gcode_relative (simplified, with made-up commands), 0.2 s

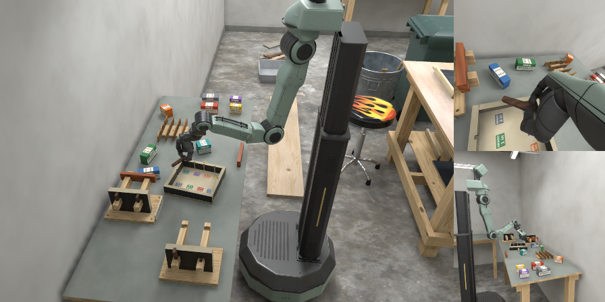R 552 145 122, 4 25 -97, 65 -74 -16, 6, tips 22 38 128, 24 72 130, 8 54 76, -13 52 68. Base. Camera 185 1459 1237, 10 -78 -62, -99 -12 0

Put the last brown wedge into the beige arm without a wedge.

G91 G1 X-3.6 Y50.4 Z8.7 A-2.5 B1.1 C12.6 S0.0
